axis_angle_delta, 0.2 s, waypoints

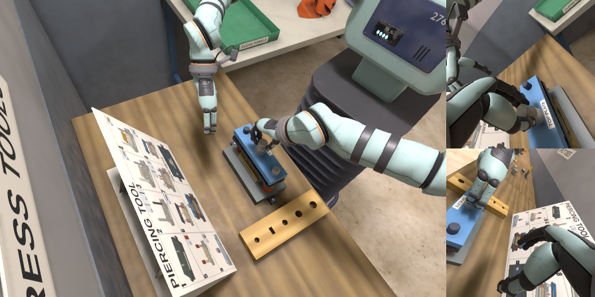R 490 -207 187, 0 0 -100, 59 81 0, 65, tips 13 0 104, 20 78 105, 5 79 105. L 413 -75 158, 1 2 -100, -10 99 1, 19, tips 14 -23 105, 20 -53 106, 6 -55 106. Base. Camera 784 114 741, -40 -35 -85, -75 66 9

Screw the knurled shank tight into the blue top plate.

right position: 0.1 0.0 0.0; gripper: 6.5; index: 0.0 0.1 0.0; middle: 0.0 0.0 0.0
left position: 0.1 0.0 -0.1; rotation: -0.01 0.01 -1.00 39.9; gripper: 0.4; thumb: 0.1 -1.9 -0.6; index: -0.2 0.9 -0.3; middle: -0.1 1.1 -0.4
base: 0.0 0.0 0.0
